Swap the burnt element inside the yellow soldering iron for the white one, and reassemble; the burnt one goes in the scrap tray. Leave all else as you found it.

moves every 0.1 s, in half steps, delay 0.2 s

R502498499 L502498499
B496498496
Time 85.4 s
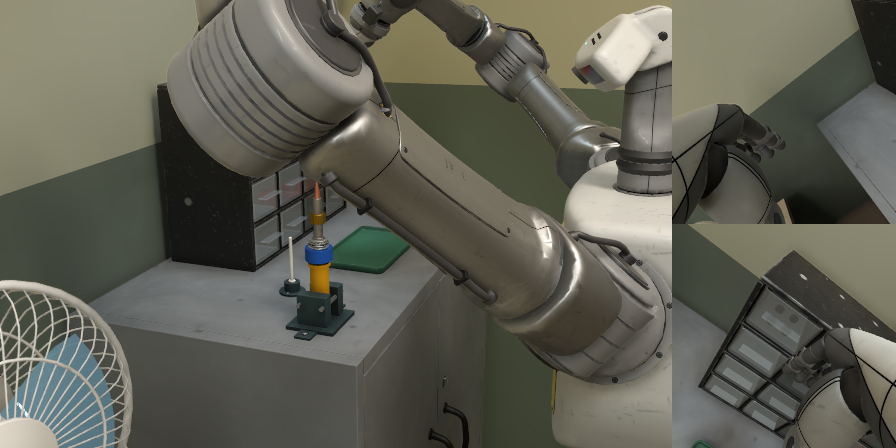C517 R496553571500600500409500540104t509490633i525612635m507613635r489613631e578539613 L476532471500600500592500460104t509510633i525388635m506387635r489387631e491513380

B485492485
B470484472
B459478461
L520492504 B453476456
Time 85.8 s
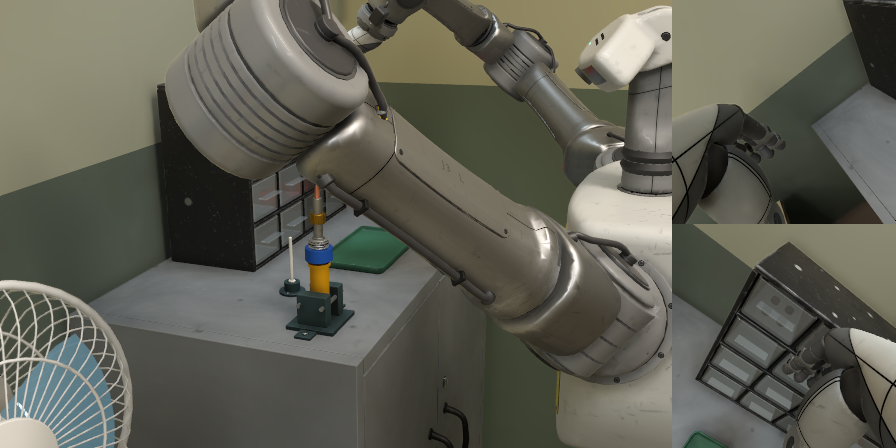C517 R506553575501600500410501544104t509490633i525612635m507613635r489613631e592539614 L481533476501600500590499456104t509510633i525388635m506387635r489387631e494513385

B454477456
B461480463
B474486474
B488494488
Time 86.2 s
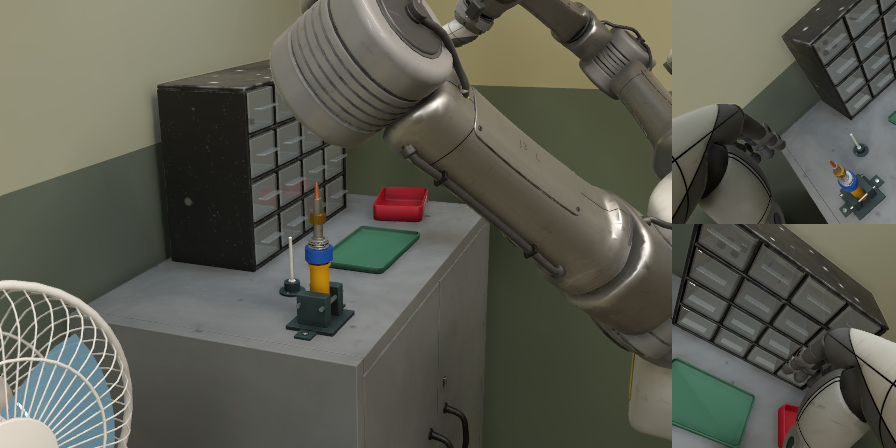C517 R542552587499600500416500554104t509490633i525612635m507613635r489613631e624539615 L507532491500600500584500446104t509510633i525388635m507387635r489387631e504513397

hold
hold
hold
hold
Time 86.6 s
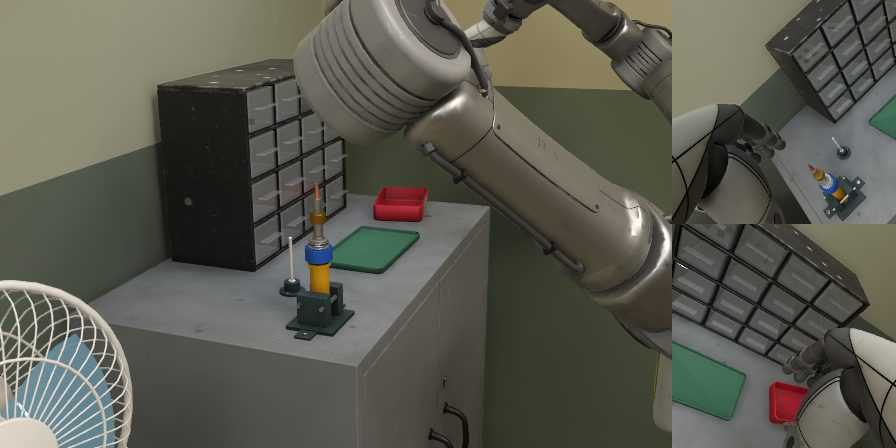C517 R549553588500600500418501557104t509490633i525612635m507613635r489613631e638539614 L510533494501600500582499443104t509510633i525388635m506387635r489387631e508514402

hold
hold
hold
L499500498
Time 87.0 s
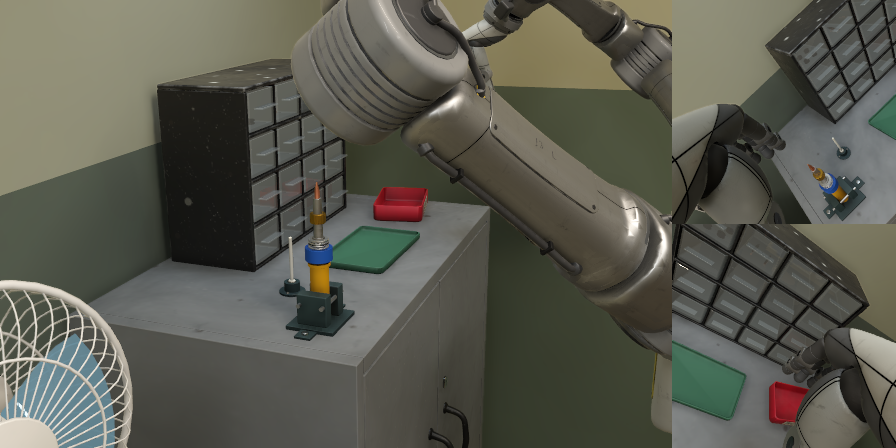C517 R550553588500600500418500557104t509490633i525612635m507613635r489613631e639539614 L512532494500600500582500443104t509510633i525388635m506387635r489387631e508513402

hold
hold
Re501496502 Le497494499
Re502492504 Le495490498
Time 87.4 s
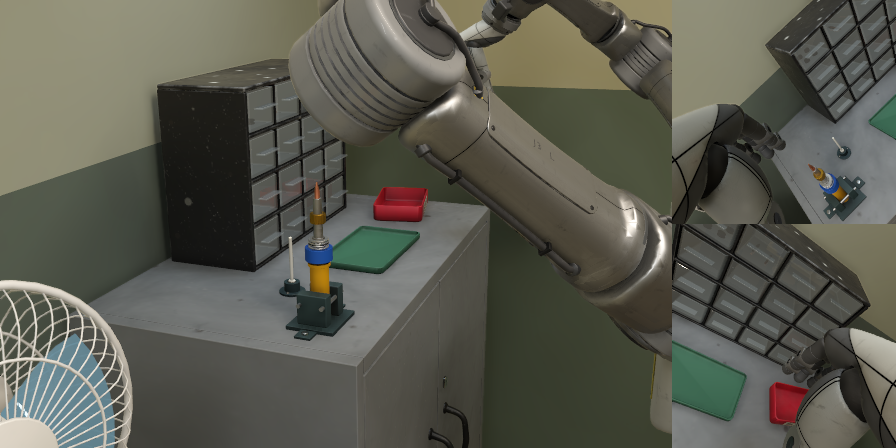C517 R550553588500600500418500557104t509490633i525612635m507613635r489613631e638539614 L512532494500600500582500443104t509510633i525388635m506387635r489387631e508513402

Re503490505 Le494488496
Re503490505 L501502497e494488496
R502500499e504488505 Le494486496
Re504486505 Le494484496
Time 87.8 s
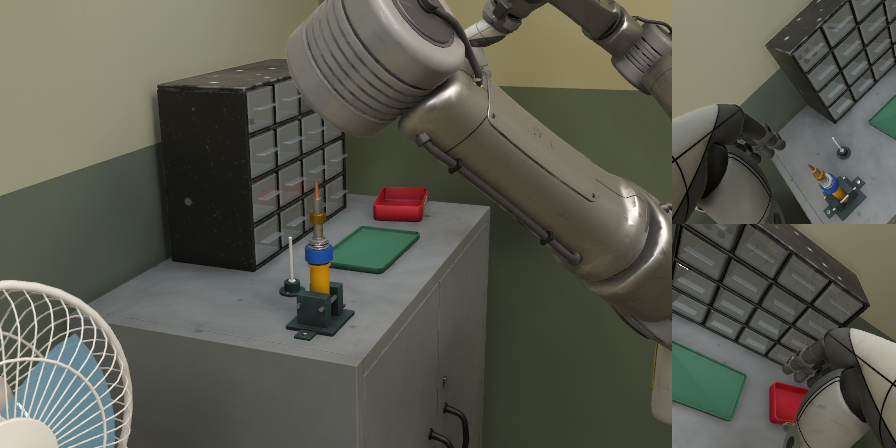C517 R550553588500600500418500557104t509490633i525612635m507613635r489613631e639537615 L512532494500600500582500443104t509510633i525388635m506387635r489387631e508511401

Re504484505 Le494480496
R503500496e504482505 Le494478496
Re505480506 Le494476496
Re505480506 Le491474495
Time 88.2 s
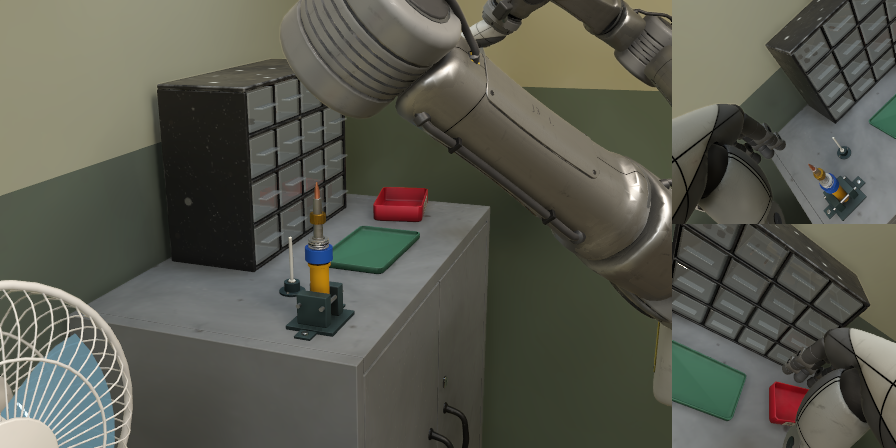C517 R550553588500600500418500557104t509490633i525612635m507613635r489613631e641533616 L511532494500600500582500443104t509510633i525388635m506387635r489387631e507506399

Re503478507 Le491472495
Re505476506 Le491472495
Re504474505 Le492472497
Re504476505 Le492472497
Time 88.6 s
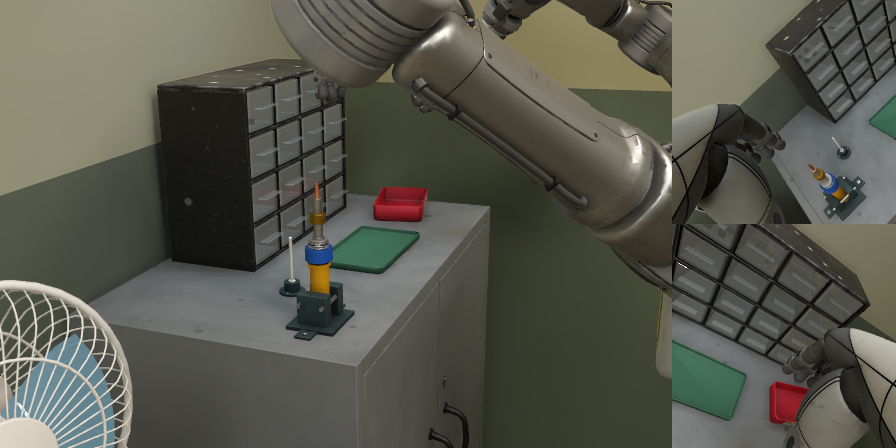C517 R550553588500600500418500557104t509490633i525612635m507613635r489613631e643527617 L511532494500600500582500443104t509510633i525388635m506387635r489387631e505500398

Re503478505 Le493472499
Re503478505 Le493472499
Re502478504 Le491472500
Re502476504 Le491472500
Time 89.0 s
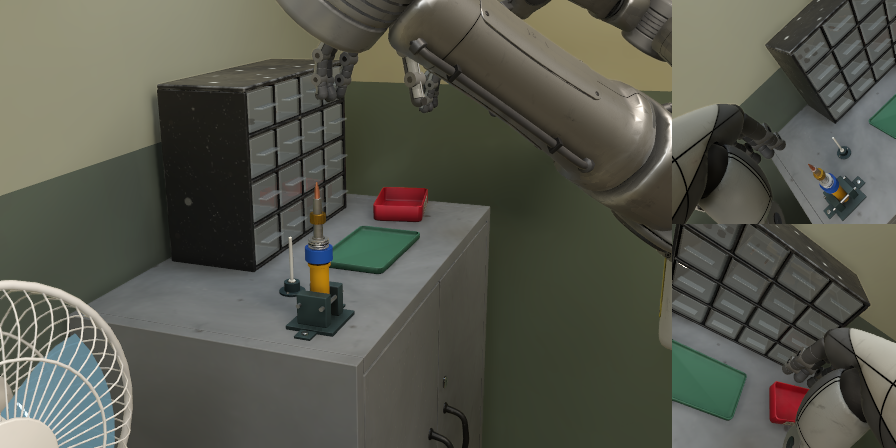C517 R550553588500600500418500557104t509490633i525612635m507613635r489613631e644522618 L511532494500600500582500443104t509510633i525388635m506387635r489387631e504494397

Re500476504 Le492472502
Re500478504 Le492472502
Re500478504 Le492472502
Re500478504 Le490472503
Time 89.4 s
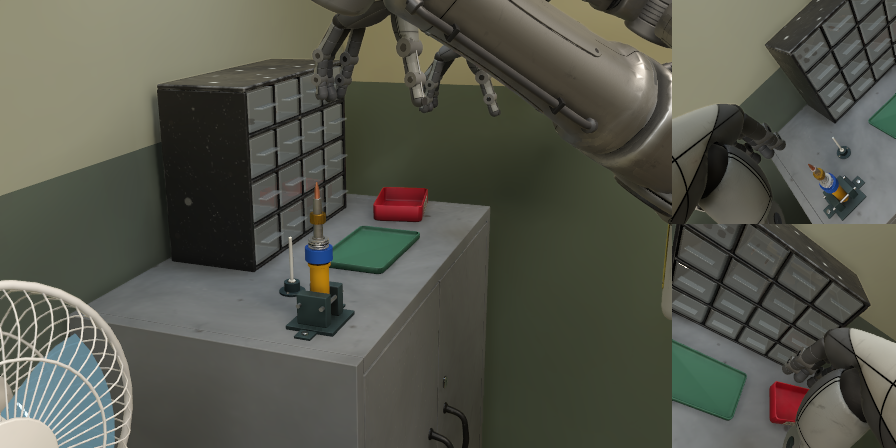C517 R550553588500600500418500557104t509490633i525612635m507613635r489613631e645516619 L511532494500600500582500443104t509510633i525388635m506387635r489387631e503487397

Re500476504 Le491470504
Re499476503 Le491470504
Re499478503 Le491472504
Re497478504 Le490474507
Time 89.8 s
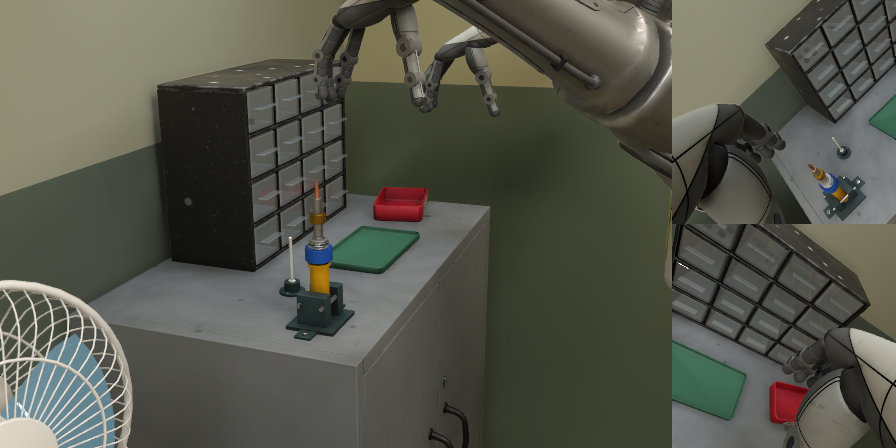C517 R550553588500600500418500557104t509490633i525612635m507613635r489613631e645511620 L511532494500600500582500443104t509510633i525388635m506387635r489387631e501481397

R502498499e497480504 Le490474507
Re497482504 Le492478506
R501496497e496486502 L504496498e494482505
Re496490502 L504496498e494486505
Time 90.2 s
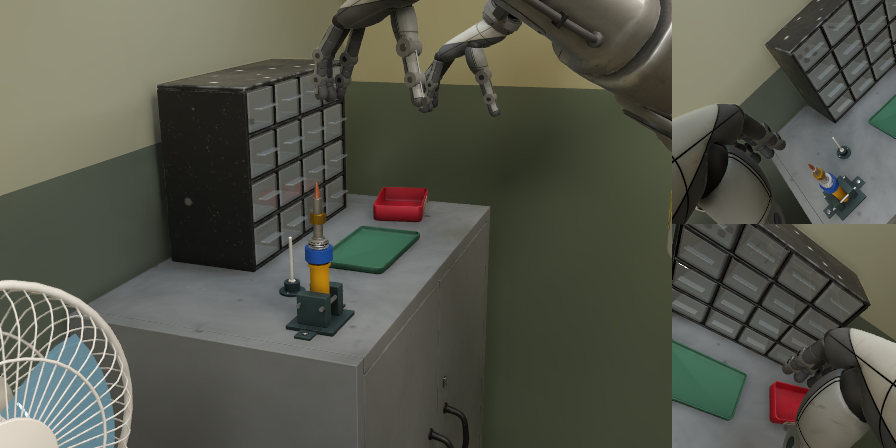C517 R550553588500600500418500557104t509490633i525612635m507613635r489613631e645506620 L511533494500600500582500443104t509510633i525388635m506387635r489387631e499475398

Le494490505
hold
Re498498501 Le496496502
hold
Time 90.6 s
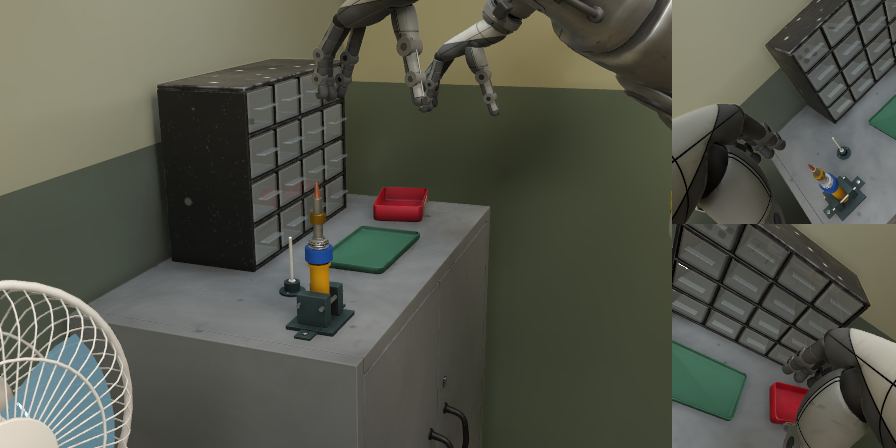C517 R550553588500600500418500557104t509490633i525612635m507613635r489613631e645504620 L512532494500600500582500443104t509510633i525388635m506387635r489387631e499473399

hold
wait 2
Lm500501500
Li498500500m499513501r500507501
Li495500500m498546486r499535497
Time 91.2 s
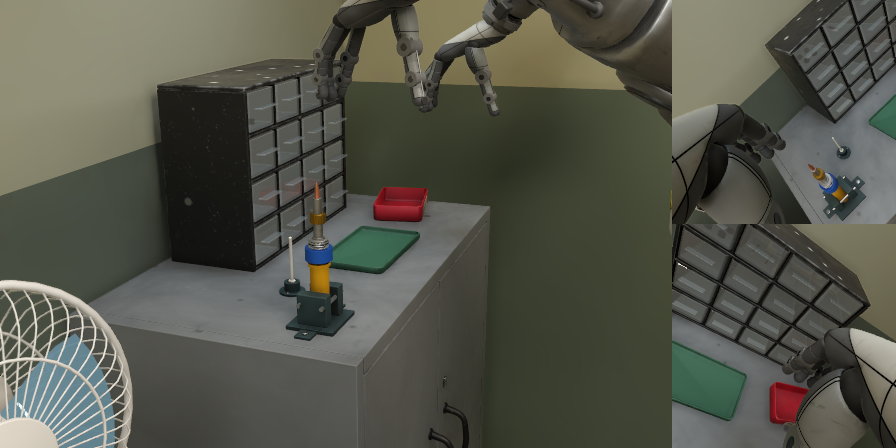C517 R550553588500600500418500557104t509490633i525612635m507613635r489613631e645504620 L512532494500600500582500443104t509510633i525388635m506388635r489387631e499472399

Li493500500m499557464r499565471
Li494500500m501546452r500557448
Lm501520464r500530447
Lr501506473
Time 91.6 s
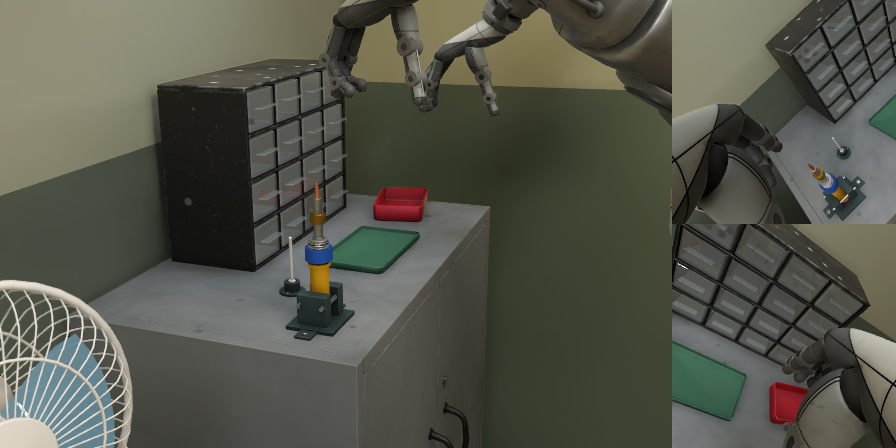C517 R550553588500600500418500557104t509490633i525612635m507613635r489613631e645504620 L512532494500600500582500443077t509510633i518388635m505447601r488451603e499472399

Lm501502492r501501492
Lm501500495r501500496
hold
Ri498500500m499486499r500495501
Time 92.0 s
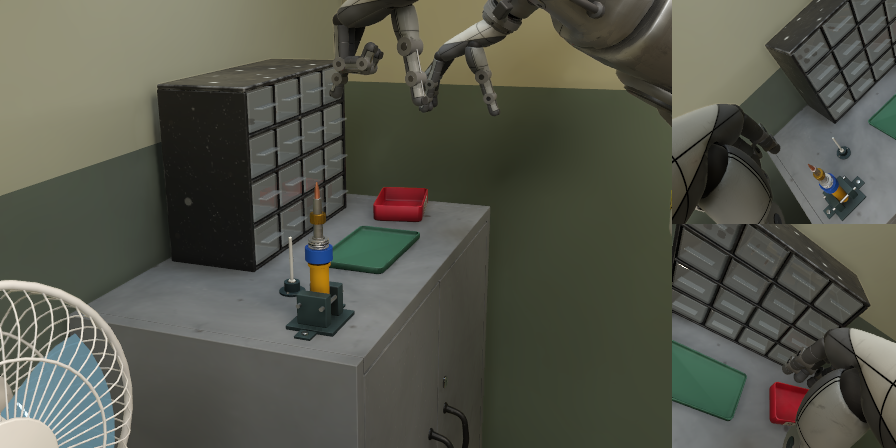C517 R550553588500600500418500557104t509490633i525612635m507613635r489613631e645504620 L512532494500600500582500443074t509510633i517388634m506453583r489457575e499472399

Ri495500500m498458489r499471498 Lr500500499
Ri493500500m499440463r499437474
Ri494500499m501453449r501439447
Rm502478459r505467448
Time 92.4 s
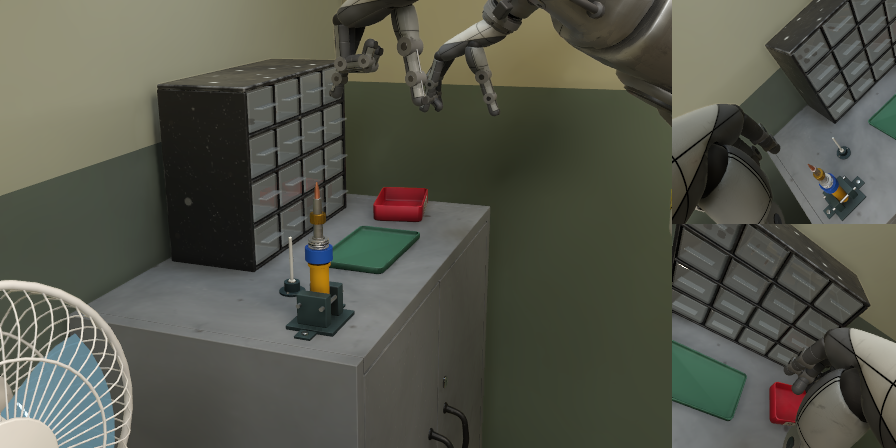C517 R550553588500600500418500557091t509490633i521612635m505582629r487593631e645504620 L512532494500600500582500443074t509510633i517388634m507453581r489457572e499472399

Rm501495481r502494470
Rm501499494r499499491
Rr500499495
hold
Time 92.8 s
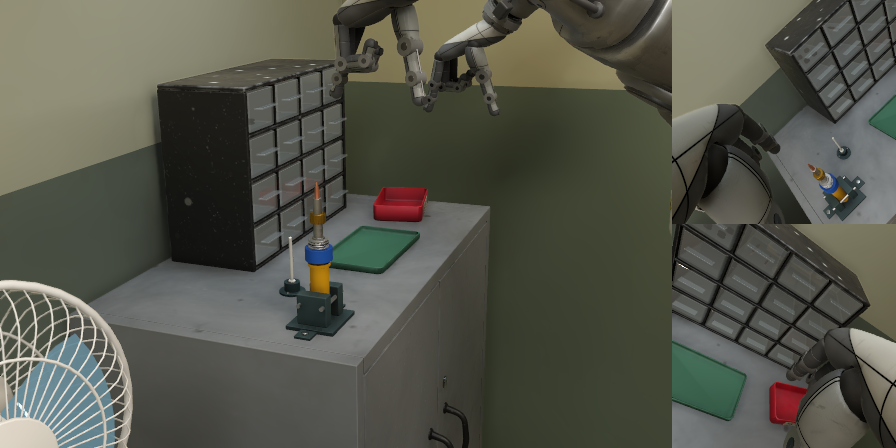C517 R550553588500600500418500557071t509490633i517608636m507547581r489544576e645504620 L512532494500600500582500443074t509510633i517388634m507453581r489457572e499472399

Rr500500497
hold
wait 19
L508502498502496495500
L517506498503492488500
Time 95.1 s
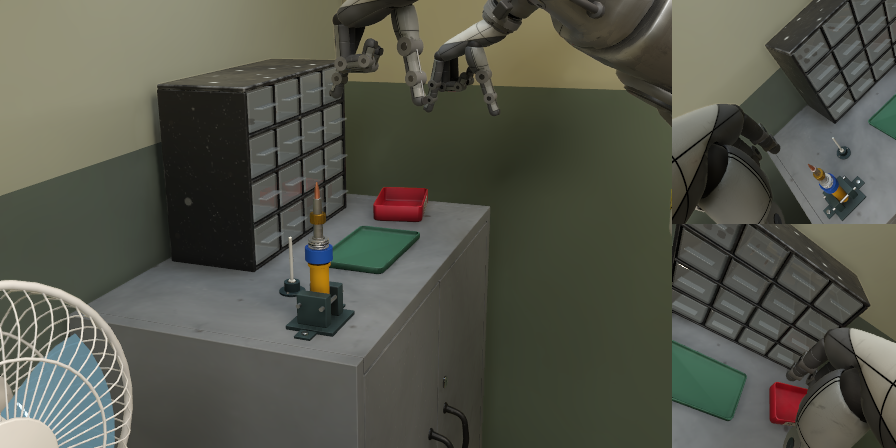C517 R550553588500600500418500557071t509490633i517608636m507547580r489543571e645504620 L512532494500600500582500443074t509510633i517388634m507453581r489457572e499472399

L527508500505488478500
L534510501508484470500
L543512501509478463500
L552510502507470454500e494508501
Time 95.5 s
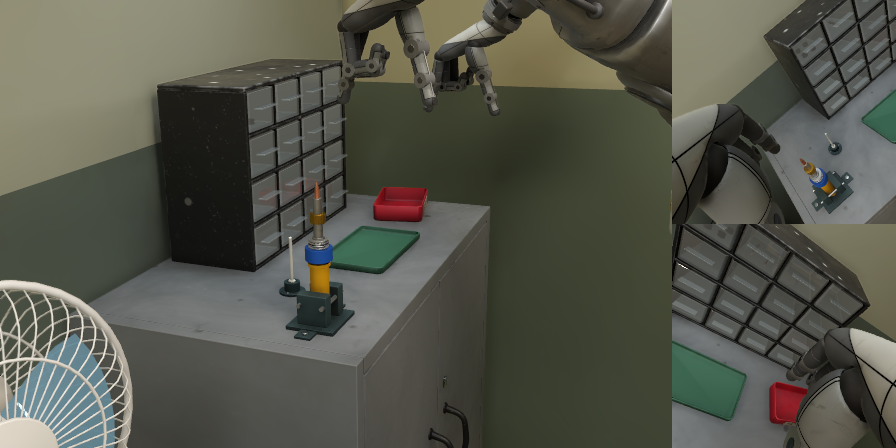C517 R550553588500600500418500557071t509490633i517608636m507547580r489543571e645504620 L515534494509600502585493448074t509510633i517388634m507453581r489457572e498473399

L560506504507464446500e493512503
L564500509505456437500e492514502
L564492513504448431500
L564482518499440425500
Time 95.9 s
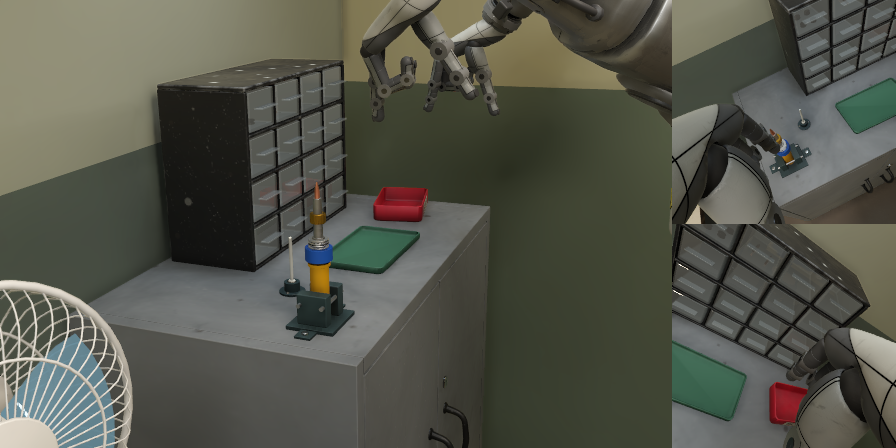C517 R550553588500600500418500557071t509490633i517608636m507547580r489543571e645504620 L529536496544588515587462469074t509510633i517388634m507453581r489457572e497476399

L561474520494434419500
L552464526489428412500
L540454532481420405500
L523448538471416399500
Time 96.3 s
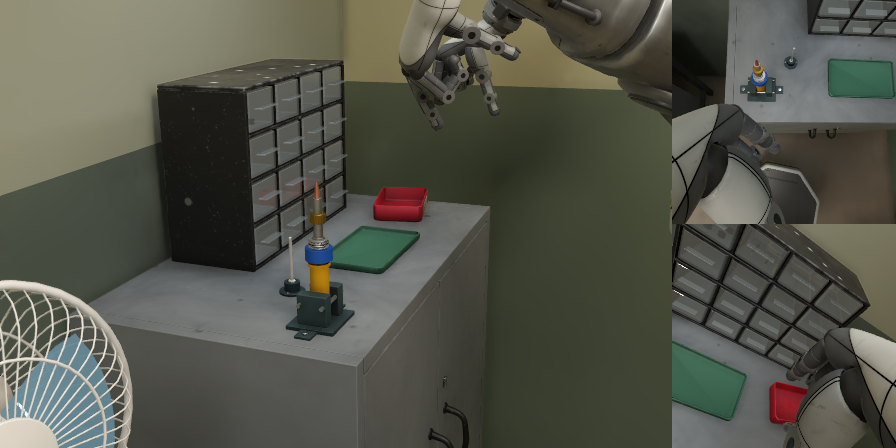C517 R550553588500600500418500557071t509490633i517608636m507547580r489543571e645504620 L543530501572555543558419506074t509510633i517388634m507453581r489457572e494480399

L505446542462414394500
L484448545454412391500
L465452548444412385500
L445456551439416379500
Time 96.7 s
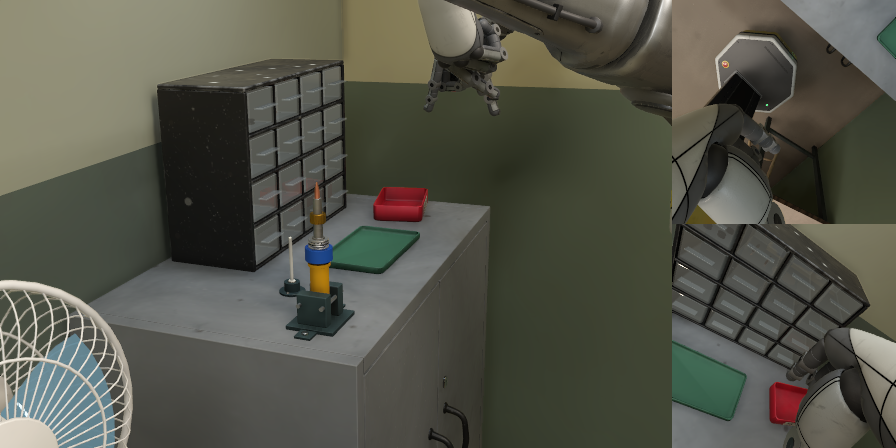C517 R550553588500600500418500557071t509490633i517608636m507547580r489543571e645504620 L547519510563521575485409538074t509510633i517388634m507453581r489457572e493485399

L424462555439420379500
L402470559444424380500
L377476562454426387500e491534500
L355484564467426400500e492528502
